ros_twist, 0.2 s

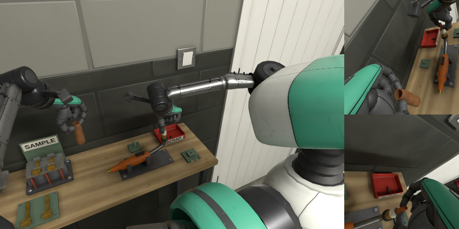R 514 65 148, 0 -1 -100, 71 -70 0, 4, tips 18 32 106, 19 58 108, 7 46 62, -10 42 56, -22 41 51. L 527 351 242, 0 0 -100, -70 72 0, 8, tips 16 -31 108, 18 -64 110, 6 -45 63, -10 -43 56, -22 -42 51. Base. Camera -53 342 639, 73 -39 -56, -47 -88 1

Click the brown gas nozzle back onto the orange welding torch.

right_twist: {linear: {x: 0.007, y: 0.000, z: -0.001}, angular: {x: -0.02, y: 0.01, z: 2.23}}
right_gripper: {position: 0.007}
right_thumb: {thumb_x: -0.001, thumb_y: 0.001, thumb_z: -0.005}
right_index: {index_x: 0.000, index_y: 0.006, index_z: 0.000}
right_middle: {middle_x: 0.000, middle_y: 0.000, middle_z: 0.000}
right_ring: {ring_x: 0.000, ring_y: 0.000, ring_z: 0.000}
right_little: {little_x: 0.000, little_y: 0.000, little_z: 0.000}
left_twist: {linear: {x: 0.000, y: 0.000, z: 0.000}, angular: {x: 0.00, y: 0.00, z: 0.00}}
left_gripper: {position: 0.000}
left_thumb: {thumb_x: 0.000, thumb_y: 0.000, thumb_z: 0.000}
left_index: {index_x: 0.000, index_y: 0.000, index_z: 0.000}
left_middle: {middle_x: 0.000, middle_y: 0.000, middle_z: 0.000}
left_ring: {ring_x: 0.000, ring_y: 0.000, ring_z: 0.000}
left_little: {little_x: 0.000, little_y: 0.000, little_z: 0.000}
cmd_vel: {linear: {x: 0.000, y: 0.000}, angular: {z: 0.00}}
